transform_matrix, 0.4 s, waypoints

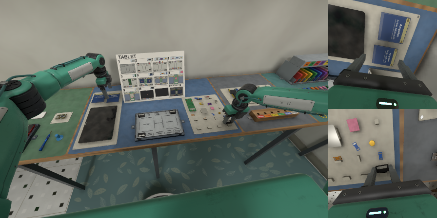R 498 -440 8, 0 0 -100, 4 -100 0, 37. L 796 258 65, -1 0 -100, 100 -1 -1, 98. Base. Camera 132 -12 575, 67 -10 -74, -14 -99 0
right matrix: 0.999 0.040 0.000 0.498 0.040 -0.999 0.003 -0.440 0.000 -0.003 -1.000 0.008; gripper: 0.037
left matrix: 0.009 1.000 -0.010 0.796 1.000 -0.009 0.002 0.258 0.002 -0.010 -1.000 0.065; gripper: 0.098
base: 0.000 0.000 0.000

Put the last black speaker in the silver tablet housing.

right matrix: 0.986 0.165 0.002 0.497 0.165 -0.986 0.004 -0.427 0.002 -0.004 -1.000 0.029; gripper: 0.035
